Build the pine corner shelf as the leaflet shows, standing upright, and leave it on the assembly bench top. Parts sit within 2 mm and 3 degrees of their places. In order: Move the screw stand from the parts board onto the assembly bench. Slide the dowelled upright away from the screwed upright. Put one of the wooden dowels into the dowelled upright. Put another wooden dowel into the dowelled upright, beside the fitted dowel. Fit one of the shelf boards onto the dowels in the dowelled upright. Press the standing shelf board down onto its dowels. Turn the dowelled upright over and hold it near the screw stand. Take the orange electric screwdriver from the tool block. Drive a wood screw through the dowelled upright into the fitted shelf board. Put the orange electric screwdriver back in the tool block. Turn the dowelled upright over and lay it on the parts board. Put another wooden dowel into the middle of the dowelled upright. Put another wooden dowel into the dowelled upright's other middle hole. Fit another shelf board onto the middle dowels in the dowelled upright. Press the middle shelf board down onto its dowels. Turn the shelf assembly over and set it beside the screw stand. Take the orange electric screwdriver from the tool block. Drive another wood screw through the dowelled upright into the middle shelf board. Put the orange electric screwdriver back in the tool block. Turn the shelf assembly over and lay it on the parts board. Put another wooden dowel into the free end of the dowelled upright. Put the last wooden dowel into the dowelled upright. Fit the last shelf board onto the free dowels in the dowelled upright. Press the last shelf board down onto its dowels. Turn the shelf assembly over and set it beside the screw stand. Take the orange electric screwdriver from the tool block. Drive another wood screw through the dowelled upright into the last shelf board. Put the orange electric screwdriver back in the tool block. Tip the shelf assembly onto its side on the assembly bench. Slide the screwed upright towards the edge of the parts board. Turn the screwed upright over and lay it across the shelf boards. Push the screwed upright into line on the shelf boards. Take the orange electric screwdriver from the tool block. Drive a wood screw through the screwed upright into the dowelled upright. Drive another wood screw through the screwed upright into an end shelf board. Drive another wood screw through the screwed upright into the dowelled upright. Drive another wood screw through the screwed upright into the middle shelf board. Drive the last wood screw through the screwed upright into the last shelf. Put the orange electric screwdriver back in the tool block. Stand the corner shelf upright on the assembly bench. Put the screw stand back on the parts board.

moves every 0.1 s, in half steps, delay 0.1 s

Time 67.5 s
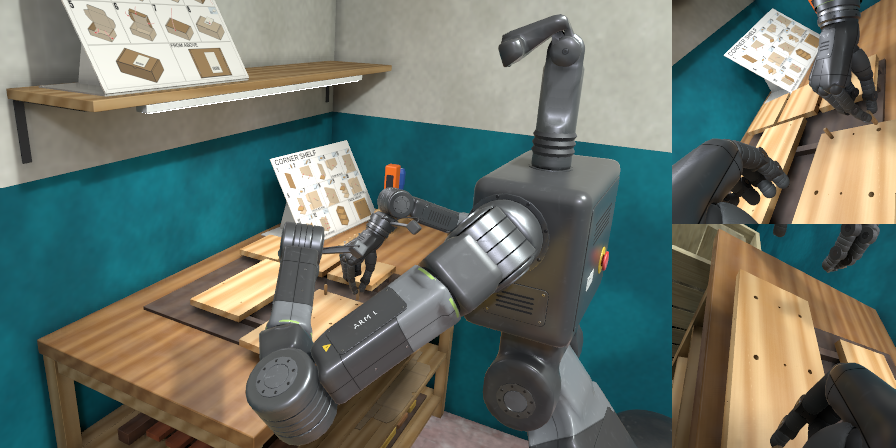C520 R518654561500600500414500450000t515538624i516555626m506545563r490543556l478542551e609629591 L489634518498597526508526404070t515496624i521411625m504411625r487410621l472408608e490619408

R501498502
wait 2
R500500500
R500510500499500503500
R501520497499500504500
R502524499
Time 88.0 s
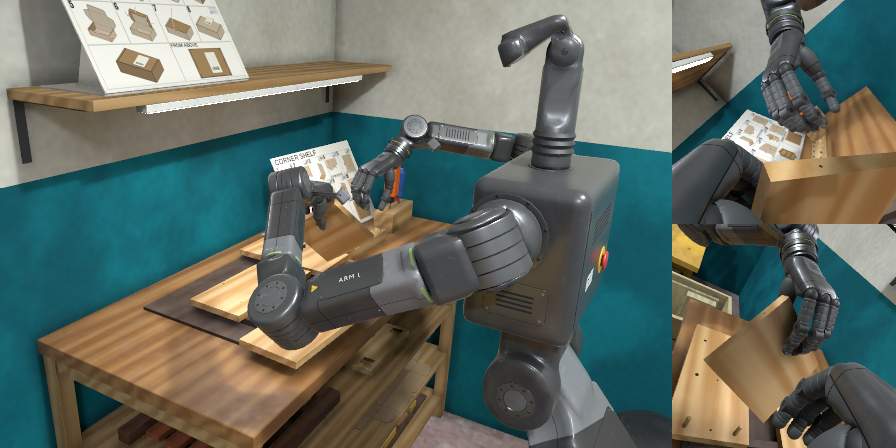C520 R528613593488598482421480442035t516521625i521572625m504571625r488572621l472575609e627579609 L498613565510590543469543415011t516468624i521442625m504443625r488444621l473445609e484613454

R522518497518480496500 L532508500495506535500
R516512497513484495500 L534508499495506535500
R510504499508492497500 L532510502495506535500
L532512500494506538500
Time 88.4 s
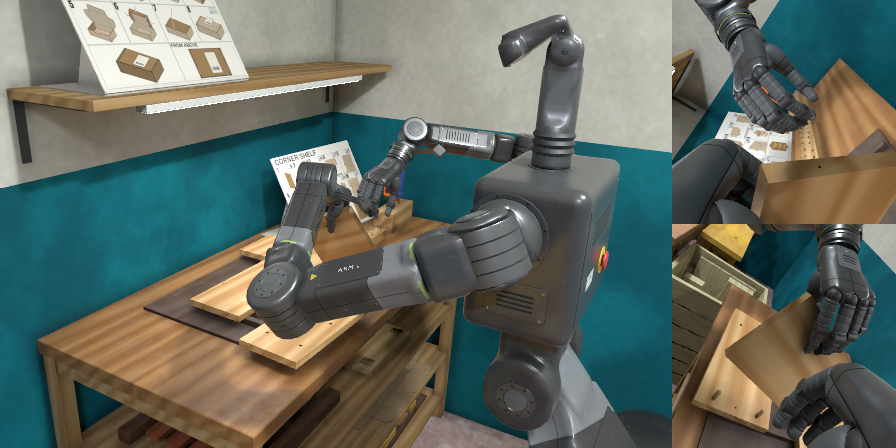C520 R533617594492599492430489429035t516521625i521572625m504571625r488572621l472575609e627580609 L504616565487591539456530415011t516468624i521442625m504443625r488444622l472445609e483610457

L530516500494506538500
L530516500496506537500
L527520499495506535500
L523520499495506535500
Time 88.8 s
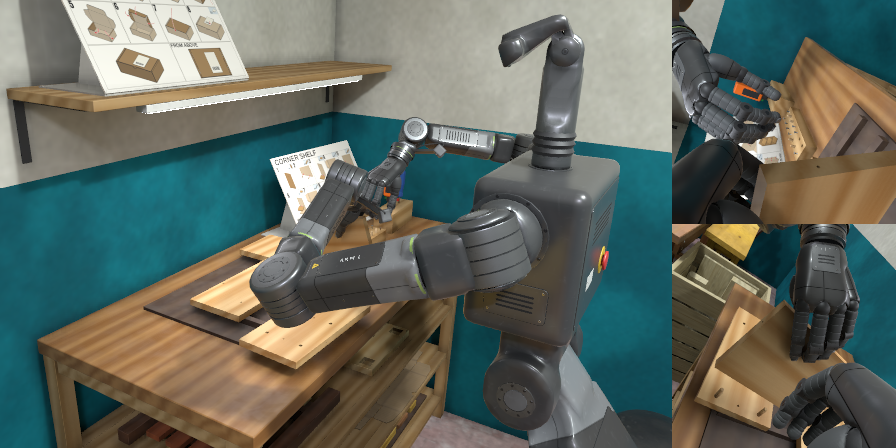C520 R533617594492599492430489429035t516521625i521572625m504571625r488572621l472575609e627580609 L509620566464586536447513416011t516468624i521442625m504443625r488444622l472445609e484607461

L516522499495506534500
L512524498495506529500
L508534497498504520500
L503538497
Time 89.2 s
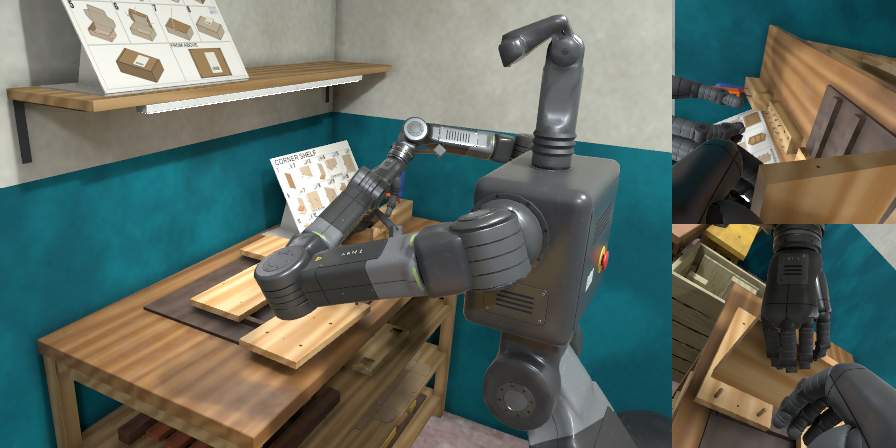C520 R533617594492599492430489429035t516521625i521572625m504571625r488572621l472575609e627580609 L511625566447577535442497419011t516468624i521442625m504443625r488444622l472445609e485606465

L501526496
L501506496500500500500t499480494i500512496m501507497r500502499
hold
L501498497
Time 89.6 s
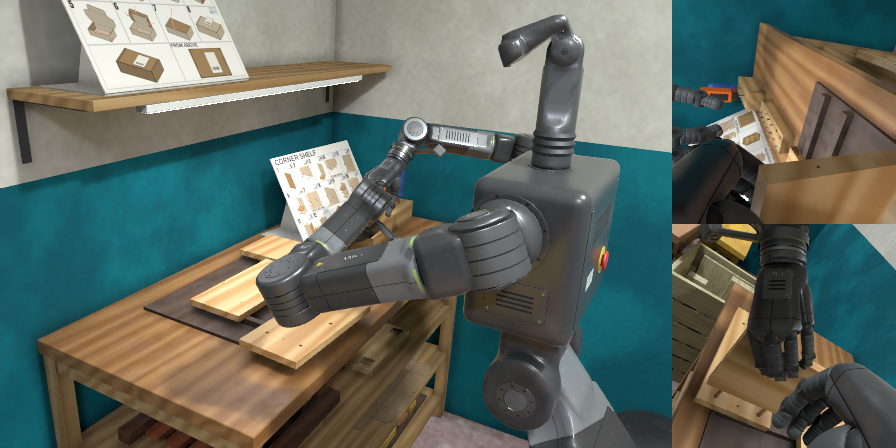C520 R533617594492599492430489429035t516521625i521572625m504571625r488572621l472575609e627580609 L511630566446576535442496419011t516468625i521442626m504443626r488444622l472445609e486609464

hold
L499508498498502501500
L499518498499504503500
L501524497499504503500
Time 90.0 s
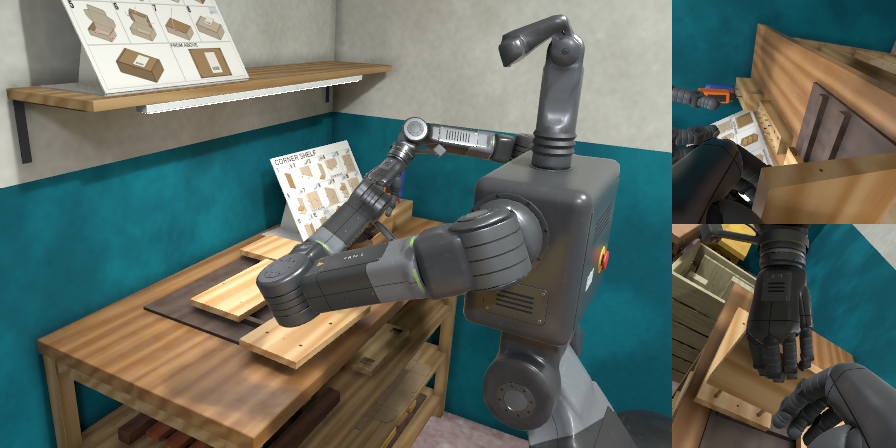C520 R533617594492599492430489429035t516521625i521572625m504571625r488572621l472575609e627580609 L511631566446576535441495419011t516469625i522443626m504443626r488444622l472445609e486609465

L501520496
L501510496
hold
L499506498
